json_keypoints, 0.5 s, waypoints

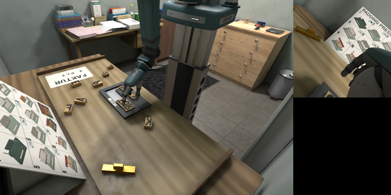R 520 63 85, 28 7 -96, 96 3 28, 45, tips 15 6 124, 15 88 125, 7 43 74. Camera 894 470 534, -60 -51 -62, -67 74 4
{"arm": {"points": [486.7, 54.3, 199.7, 489.3, 62.0, 75.7, 551.4, 64.2, 94.0], "thumb": [15.0, 5.9, 124.1], "index": [15.0, 87.7, 125.5], "middle": [6.6, 43.5, 73.9]}}

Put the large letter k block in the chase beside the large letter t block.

{"arm": {"points": [516.2, 174.4, 193.7, 496.4, 150.7, 73.3, 554.9, 178.7, 75.6], "thumb": [15.0, 6.0, 124.1], "index": [15.1, 87.9, 124.9], "middle": [6.6, 43.5, 74.1]}}
